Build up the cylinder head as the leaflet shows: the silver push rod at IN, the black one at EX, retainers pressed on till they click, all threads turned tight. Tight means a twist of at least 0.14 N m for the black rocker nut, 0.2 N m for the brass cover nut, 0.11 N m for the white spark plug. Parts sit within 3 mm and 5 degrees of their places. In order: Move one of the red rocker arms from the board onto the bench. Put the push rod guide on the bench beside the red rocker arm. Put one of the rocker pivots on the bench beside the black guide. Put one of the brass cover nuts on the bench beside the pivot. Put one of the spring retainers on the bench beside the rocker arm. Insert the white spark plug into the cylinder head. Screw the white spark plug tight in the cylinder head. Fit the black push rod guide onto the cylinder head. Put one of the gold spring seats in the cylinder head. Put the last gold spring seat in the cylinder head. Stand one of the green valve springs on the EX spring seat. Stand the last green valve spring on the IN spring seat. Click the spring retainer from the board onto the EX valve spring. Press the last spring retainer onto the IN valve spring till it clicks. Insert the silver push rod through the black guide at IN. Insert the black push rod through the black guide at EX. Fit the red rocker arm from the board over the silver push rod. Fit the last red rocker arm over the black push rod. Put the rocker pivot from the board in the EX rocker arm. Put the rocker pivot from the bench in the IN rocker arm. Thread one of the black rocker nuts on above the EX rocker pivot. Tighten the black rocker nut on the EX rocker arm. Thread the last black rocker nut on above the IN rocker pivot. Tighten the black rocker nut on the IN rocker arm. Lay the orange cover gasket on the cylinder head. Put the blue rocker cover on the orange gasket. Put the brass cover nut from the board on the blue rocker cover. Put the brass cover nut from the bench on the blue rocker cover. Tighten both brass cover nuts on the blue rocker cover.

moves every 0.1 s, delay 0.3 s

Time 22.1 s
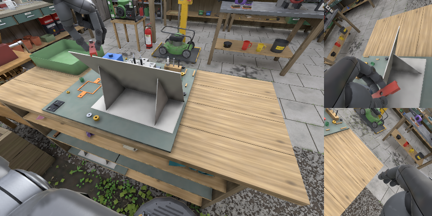C548 R607525284500600500509500600096t515488623i521606624m504606625r487607622l472604602e631531210 L451538339500600500408500461011t515466625i524441626m506440625r490457556l478458551e379527287 E520545

L500500500
L499500500
hold
hold
hold
B500496500
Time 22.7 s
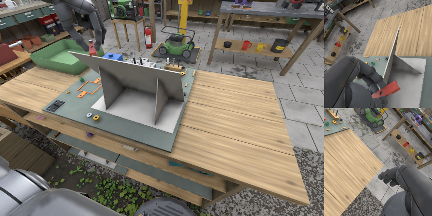C548 R607525284500600500509500600096t515488623i521606624m504606625r487607622l472604602e631531210 L451538339500600500408500461011t515466625i524441626m506440625r490457556l478458551e379528287 E520545

B501484501
L502499500 B502471502
B502465502
B502470501
B501483500
hold
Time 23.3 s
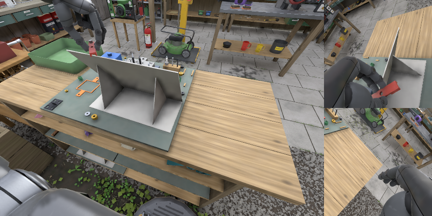C549 R608525283501600500508500600096t515488623i521606624m504606625r487607622l472604602e634531209 L451538339501600500408501461011t515467625i524441626m506440625r490457556l478458551e382527286 E520545

hold
hold
hold
hold
Lt503482494m500508497
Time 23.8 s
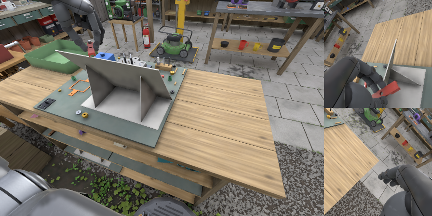C548 R606525284500600500508500600096t515488623i521606624m504606625r487607622l472604602e630531211 L449538340500600500408500461011t515467625i524441626m506440625r490457556l478458551e378528287 E520545

hold
hold
hold
hold
E494500
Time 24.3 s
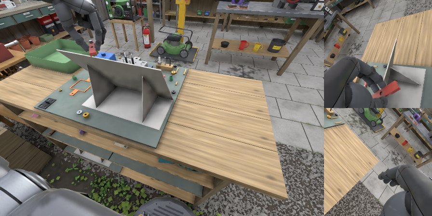C548 R607526284500600500509500600096t515488623i521606624m504606625r487607622l472604602e631531210 L451538339500600500408500461011t515467625i524441626m506440625r490457556l478458551e378528287 E520545

E474500
E447500
E427500
E428500
E450500
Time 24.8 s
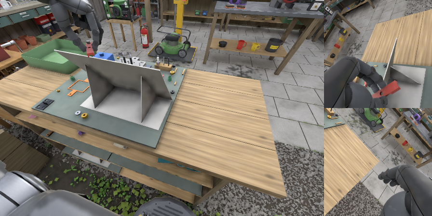C548 R605525287500600500506500600096t515488623i521606624m504606625r487607622l472604602e632531214 L447538338500600500409500459011t515467625i524441626m506440625r490457556l478458551e377528283 E518545

hold
hold
hold
hold
hold
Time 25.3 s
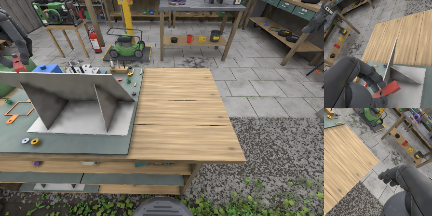C549 R583525316500600500475500597096t515488623i521606624m504606625r487607622l472604602e630531255 L417538317500600500426500433011t515467625i524441626m506440625r490457556l478458551e367528244 E501545

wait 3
L499499499
L497499498500499500500
L495499496500498500500
L494499495500498500500e499501493
L493498494500498500500e499500492
L492498493500497500500e498502491
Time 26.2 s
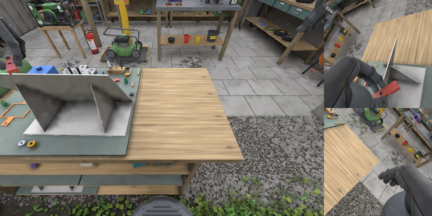C549 R582525317500600500474500597096t515488623i521606624m504606625r487607622l472604602e630531256 L415538315500600500428500431011t515467625i524441626m506440625r490457556l478458551e366529242 E500545

L491499492500497500500e498503491
L490500491500497500500e497507490
L490500491500497500500e497507490
L489500490500496500500e497508489
L490501490500496501500e498507491
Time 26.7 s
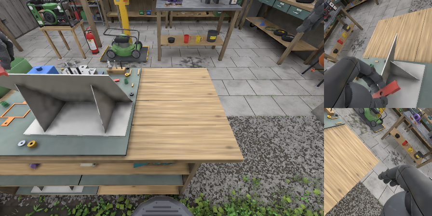C549 R582526317500600500474500597096t515488623i521606624m504606625r487607622l472604602e630531256 L411537312500600500431500428011t515467625i524441626m506440625r490457556l478458551e365530238 E500545

L490502489499497501500e498508492
L491502489499497500500e497511491
L492503490500497500500e497512492
L493504490500498500500e498511494
L494504491500498500500e498511494
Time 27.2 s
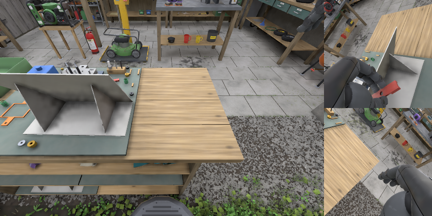C549 R582525317500600500474500597096t515488623i521606624m504606625r487607622l472604602e630531256 L405538306500600500435500424011t515467625i524441626m506440625r490457556l478458551e364534233 E500545

L496504491e498512496
L498504492e498513499
L499505493e498514501
L501504495e498513502
L502503496e499510507
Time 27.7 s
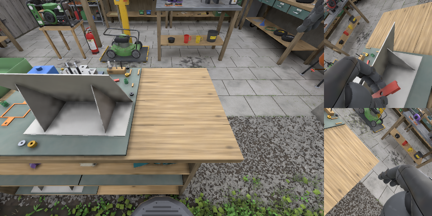C549 R582525317500600500474500597096t515488623i521606624m504606625r487607622l472604602e630531256 L402541301500600500438500421011t515467625i524441626m506440625r490457556l478458551e362543230 E500545

L503503497e499505501
L505503497499502500500e499501495
L507502496500503500500e499501499
L508501497500503500500e499505506
L509500499500502500500e500508511
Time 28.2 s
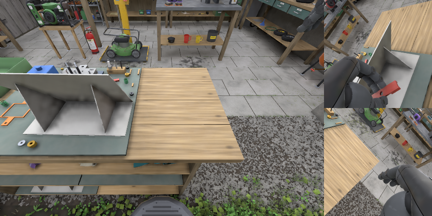C549 R582525317500600500474500597096t515488623i521606624m504606625r487607622l472604602e630531256 L403543298500600500437500422011t515467625i524441626m506440625r490457556l478458551e362547230 E500545

L509499501500502500500e500507513
Re499499499 L511497504e501506518
Re500499498 L513494510500498500500e502504527
L516490515500495500500e503501536
L518488517500494500500e506497538
